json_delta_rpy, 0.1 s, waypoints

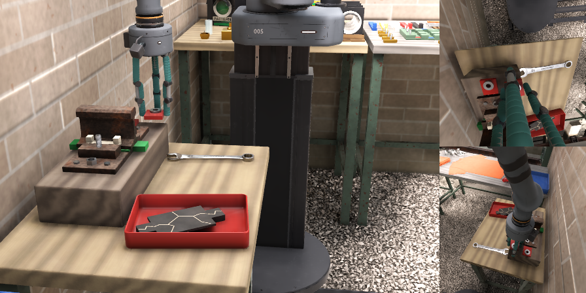R 363 -259 122, -1 0 -100, -60 80 1, 52. Base. Camera 1583 81 521, -92 -14 -37, -14 99 -1

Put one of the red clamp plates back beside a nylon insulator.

{"arm": {"position": {"x": 1.3, "y": 0.5, "z": 14.4}, "rotation": {"roll": 0.1, "pitch": -0.2, "yaw": 8.0}, "grip": 0.34}, "base": {"forward": 0.0, "left": -0.3, "turn_left": 0.0}}
